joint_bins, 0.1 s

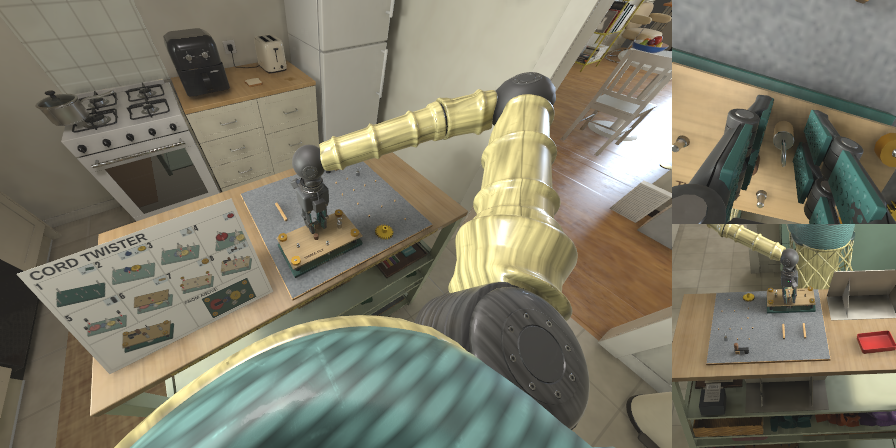R joints 109 65 58 127 -92 -74 66, 570 -297 991, -1 0 -100, -10 -100 0, 30. Torso joints 750. Base. Head -36 50. Camera 113 -46 1594, 52 -38 -76, -59 -81 0

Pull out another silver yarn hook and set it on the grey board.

128 128 128 129 126 128 131 0 128 128 128 128 128 128
